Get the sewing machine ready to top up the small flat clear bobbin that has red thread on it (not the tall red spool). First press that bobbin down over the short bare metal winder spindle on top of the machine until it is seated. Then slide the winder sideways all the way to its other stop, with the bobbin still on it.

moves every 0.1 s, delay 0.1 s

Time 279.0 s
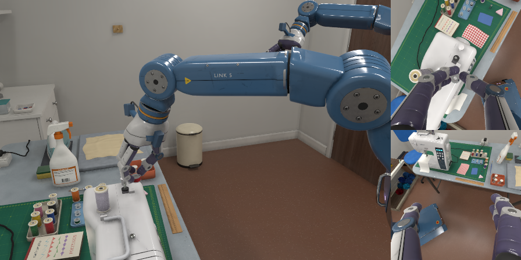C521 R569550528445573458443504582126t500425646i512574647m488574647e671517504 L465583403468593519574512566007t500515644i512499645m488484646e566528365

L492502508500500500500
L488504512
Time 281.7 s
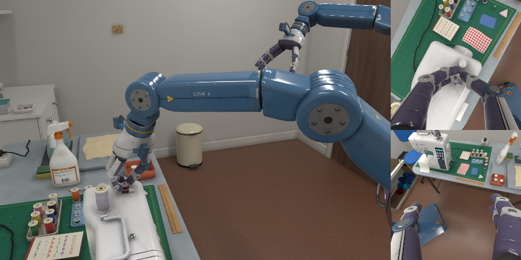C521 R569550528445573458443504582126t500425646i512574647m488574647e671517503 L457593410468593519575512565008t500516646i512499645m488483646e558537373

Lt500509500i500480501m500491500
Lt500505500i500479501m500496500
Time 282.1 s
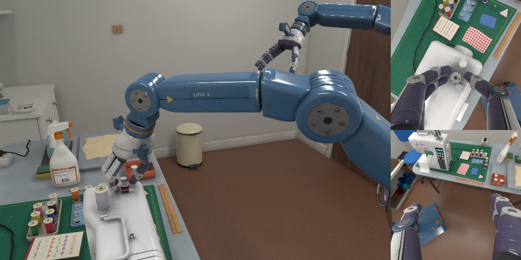C521 R569550528445573458443504582126t500425646i512574647m488574647e671517503 L457593410468593519575512565028t500524646i512481646m488477646e558537373

hold
hold
hold
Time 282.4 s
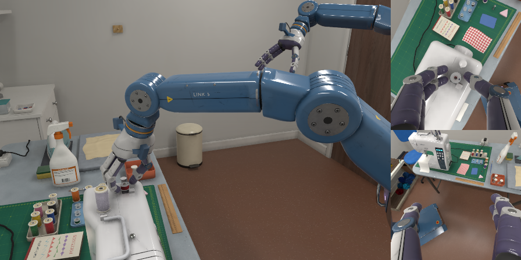C521 R569550528445573458443504582126t500425646i512574647m488574647e671517503 L457593410468593519575512565028t500523646i512478646m488478646e558537373

L504494498
L504489498499501500500
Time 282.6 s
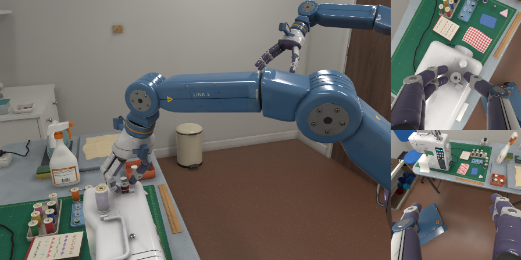C521 R569550528445573458443504582126t500425646i512574647m488574647e671517503 L457593410468593519575512565028t500523646i512478646m488478646e558537373

L505486496496507502500
L505486494494512503500
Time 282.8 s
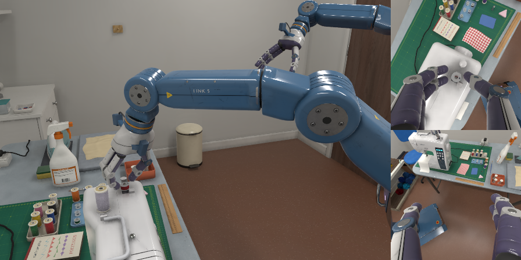C521 R569550528445573458443504582126t500425646i512574647m488574647e671517503 L457590410468593518576513564028t500523646i512478646m488478646e557537374

L505489491492515504500
L505495489491515504500
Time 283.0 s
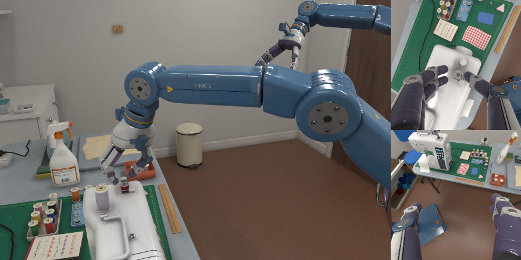C521 R569550528445573458443504582126t500425646i512574647m488574647e671517503 L457587408467593516583520552028t500523646i512478646m488478646e558536374

L506498488491516504500
L506499489492516504500
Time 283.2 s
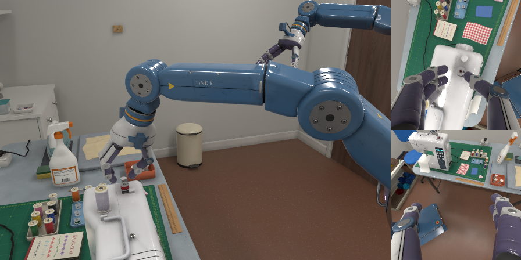C521 R569550528445573458443504582126t500425646i512574647m488574647e671517503 L457586407467593515587524544028t500523646i512478646m488478646e558536374

L506499489492515503500
L506499489491515503500
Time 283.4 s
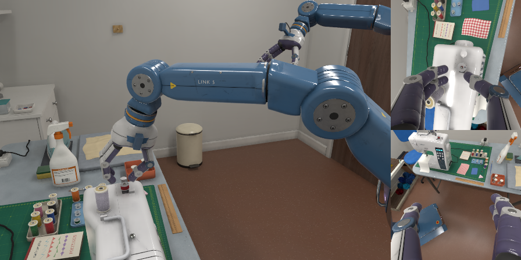C521 R569550528445573458443504582126t500425646i512574647m488574647e671517503 L458586405466593513591529531028t500523646i512478646m488478646e559535372

L506504490491515503500
L505508491492514503500
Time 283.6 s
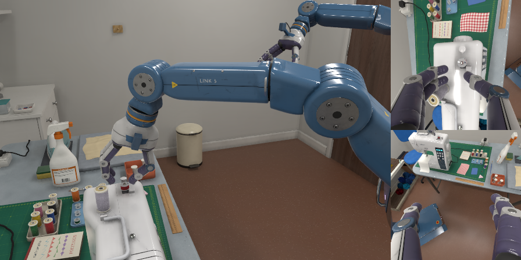C521 R569550528445573458443504582126t500425646i512574647m488574647e671517504 L458586403465593511593532519028t500523646i512478646m488478646e560534372

L504511493494509502500
L504512497497505501500
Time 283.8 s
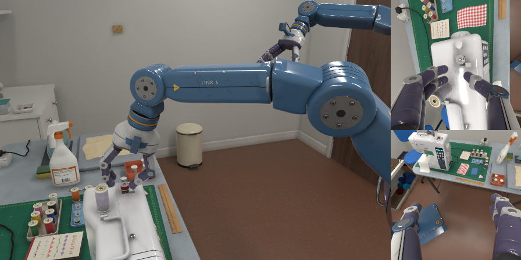C521 R569550528445573458443504582126t500425646i512574647m488574647e671517504 L458588402465593510593535508028t500523646i512478646m488478646e561533370

L503508500
L502504502
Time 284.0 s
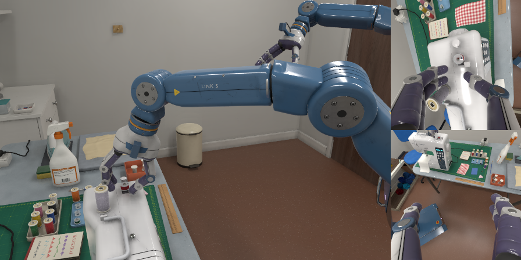C521 R569550528445573458443504582126t500425646i512574647m488574647e671517504 L458591402464593509593535504028t500523646i512478646m488478646e561533370

L501501504
L502500505
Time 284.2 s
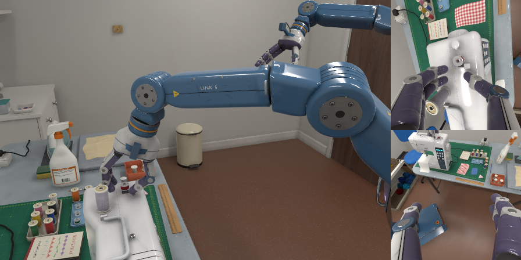C521 R569550528445573458443504582126t500425646i512574647m488574647e671517503 L458591402464593509593535505028t500523646i512478646m488478646e561533371

L502500505
L501500505
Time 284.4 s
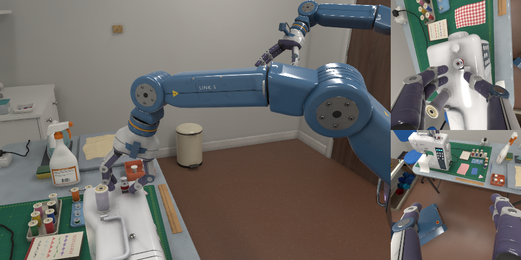C521 R569550528445573458443504582126t500425646i512574647m488574647e671517503 L458591404464593509593535504028t500523646i512478646m488478646e560534372

L501500506
L502500505
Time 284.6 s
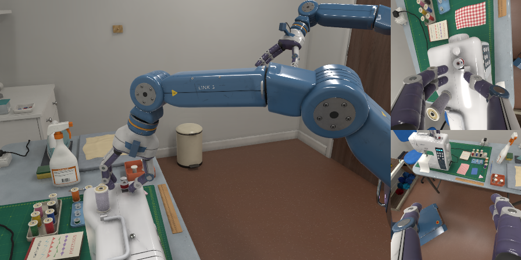C521 R569550528445573458443504582126t500425646i512574647m488574647e671517503 L457591405464593509593535505028t500523646i512478646m488478646e560534373

hold
L503499500
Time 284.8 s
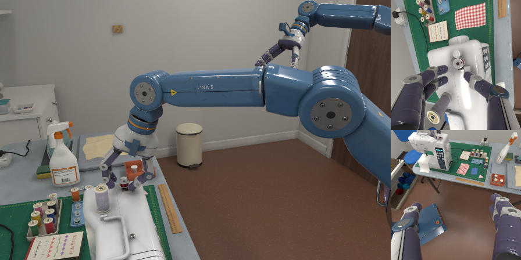C521 R569550528445573458443504582126t500425646i512574647m488574647e671517503 L457592406465593509594535504028t500523646i512478646m488478646e559535374

hold
hold
R502500500 L504494497
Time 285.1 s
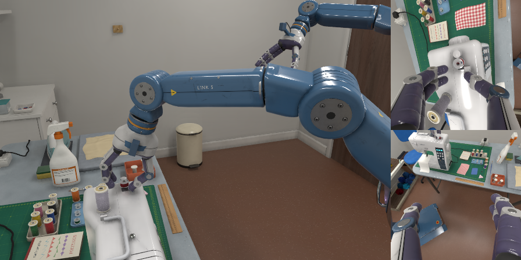C521 R569550528445573459443504582126t500425646i512574647m488574647e671517503 L457591406465593509594535504029t500524646i512478646m488478646e559535375

L505488495t500506499i500494500m500494500
L506480494t500520499i500482500m500482500
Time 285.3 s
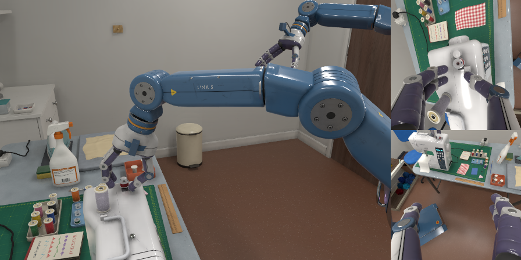C521 R569550528445573458443504582126t500425646i512574647m488574647e671517503 L457591406465593509594535504029t500524646i512478646m488478646e559535374

L507474494t500529500i500471500m500471500
L512469494t500535500i500467500m500467500
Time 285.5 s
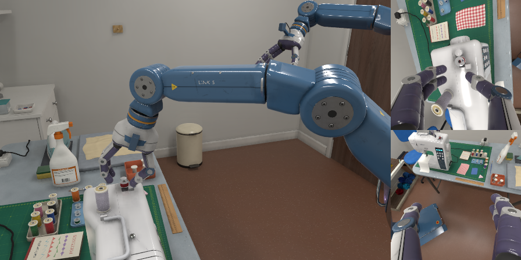C521 R569550528445573458443504582126t500425646i512574647m488574647e671517503 L457587406464593509593535505041t500530645i512472647m488472647e560534374

L519466495t500536500i500464500m500464500
L524467496t500524500
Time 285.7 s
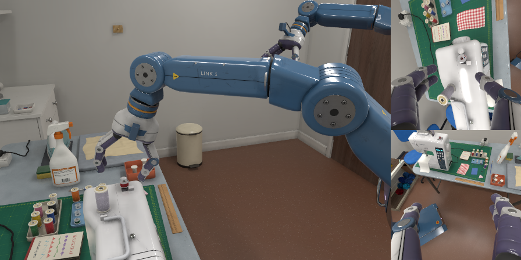C521 R569550528445573458443504582126t500425646i512574647m488574647e671517503 L458581405464593509593535505082t500551646i512452647m488452647e561533374

L526472497t500511499i500486499
L523478496499499500500t500503499m500496499
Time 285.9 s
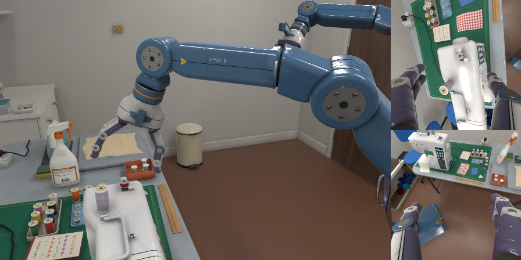C521 R569550528445573458443504582126t500425646i512574647m488574647e671517503 L462574404464593509593536505125t500573646i512430647m488430647e564530373

L518484497
L511492498t500501500m500499500
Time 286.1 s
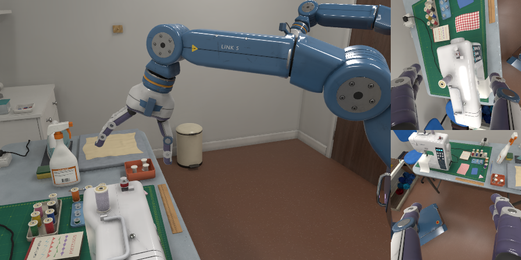C521 R569550528445573458443504582126t500425646i512574647m488574647e671517503 L467568404464593509593536505126t500574646i512426647m488427647e568526372

L506498498
hold
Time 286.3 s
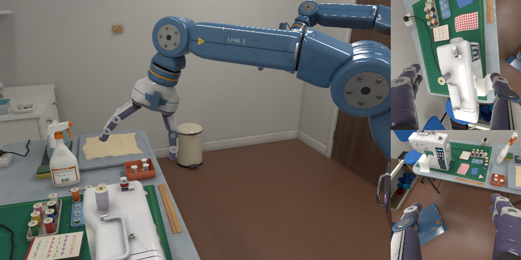C521 R569550528445573458443504582126t500425646i512574647m488574647e671517503 L469566404464593508593536505126t500575645i512426647m488426647e570525371

hold
hold
